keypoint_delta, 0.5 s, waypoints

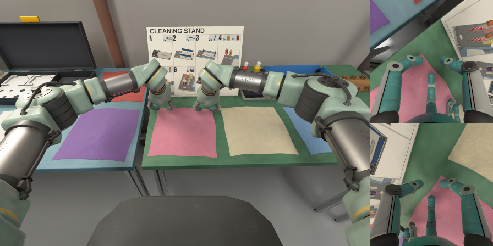R 91 505 554, 2 91 42, -3 42 -91, 39, tips 0 -27 146, 24 14 147, -24 14 147. L -95 505 559, 2 91 42, 2 -42 91, 40, tips 0 28 147, 24 -14 147, -24 -14 147. Base. Head 0 48. Camera 533, 0 75 66, 100 0 0

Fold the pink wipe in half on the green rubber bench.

R499503501500498503500502495t500500500i500500500m500500500 L500503501500499503500502495t500501500i500500500m500500500 B500500500 E500500
